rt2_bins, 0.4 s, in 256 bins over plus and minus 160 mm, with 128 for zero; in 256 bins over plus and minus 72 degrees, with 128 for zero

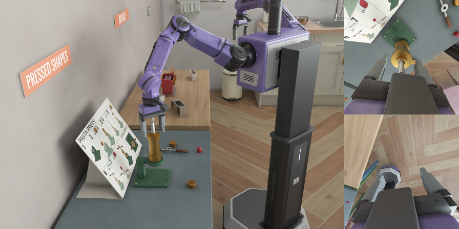R 622 -387 378, 0 0 -100, 0 -100 0, 94. L 70 708 239, 0 0 -100, -12 -99 0, 72. Base. Camera -981 1351 873, 74 -53 -42, -59 -80 -4

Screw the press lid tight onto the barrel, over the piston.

0 128 128 128 128 128 128 0 131 129 131 128 148 132 58 128 128 128
